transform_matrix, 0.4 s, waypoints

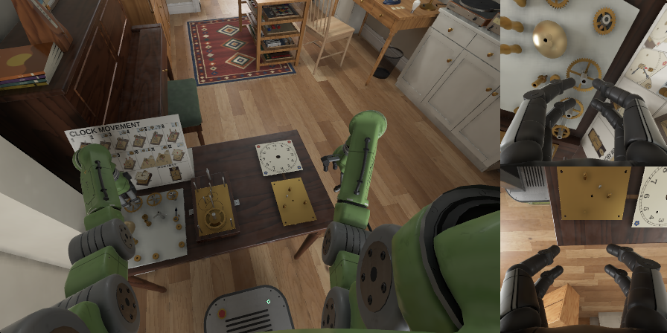R 432 -398 208, 0 0 -100, 100 0 0, 69, tips 18 -43 147, 18 42 147, -18 42 147, -18 -42 146. L 581 358 90, 0 -1 -100, 93 36 -1, 24, tips 18 20 147, 18 -20 147, -18 -20 147, -18 20 147. Base. Camera 105 -15 862, 55 -12 -82, -21 -98 0
right matrix: -0.001 1.000 -0.001 0.432 1.000 0.001 0.001 -0.398 0.001 -0.001 -1.000 0.208; gripper: 0.069; thumb: 0.018 -0.043 0.147; index: 0.018 0.042 0.147; middle: -0.018 0.042 0.147; ring: -0.018 -0.042 0.146
left matrix: -0.358 0.934 -0.004 0.581 0.934 0.358 -0.006 0.358 -0.005 -0.006 -1.000 0.090; gripper: 0.024; thumb: 0.018 0.020 0.147; index: 0.018 -0.020 0.147; middle: -0.018 -0.020 0.147; ring: -0.018 0.020 0.147
base: 0.000 0.000 0.000

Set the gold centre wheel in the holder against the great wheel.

right matrix: -0.001 1.000 -0.002 0.432 1.000 0.001 0.001 -0.398 0.001 -0.002 -1.000 0.208; gripper: 0.070; thumb: 0.018 -0.043 0.146; index: 0.018 0.043 0.147; middle: -0.018 0.043 0.147; ring: -0.018 -0.043 0.146
left matrix: -0.357 0.934 0.001 0.582 0.934 0.357 -0.003 0.354 -0.003 0.000 -1.000 0.065
